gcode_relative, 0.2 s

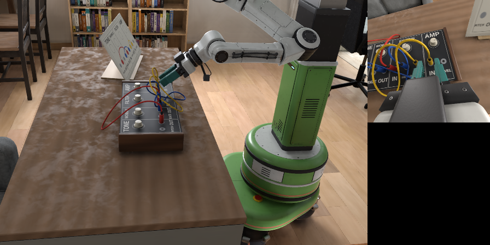R 558 186 102, 78 -1 -63, -1 -100 0, 30. Base. Camera 667 1435 655, -13 -85 -50, -99 12 6

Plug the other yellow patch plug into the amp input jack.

G91 G1 X-13.3 Y14.7 Z26.8 A0.1 B3.4 C0.1 S29.8
